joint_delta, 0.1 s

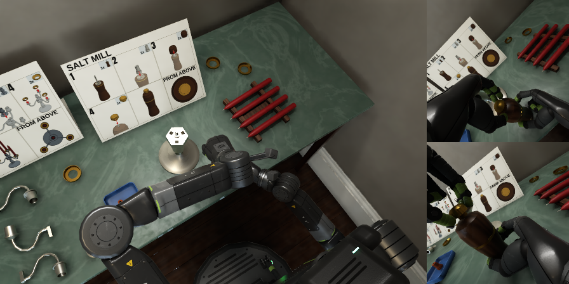R joints -5 10 -12 124 -151 42 -121, 437 -54 61, 32 88 -34, 94 -34 0, 38, tips 15 20 124, 25 72 125, 6 74 126, -10 43 56, -22 42 51. L joints 108 14 -98 110 64 -79 91, 436 -52 175, 0 -1 -100, -98 18 0, 30, tips 15 -24 124, 23 -69 125, 7 -70 125, -10 -40 66, -22 -39 59. Torso joints 274. Base. Camera 170 187 1055, 33 -25 -91, -50 -86 6

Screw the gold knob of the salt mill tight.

R500500500501501500500486t503535488i498481495m499483494r500499500l500500500 L503400503418556319749499t500500500i501499500m500500500l500500500
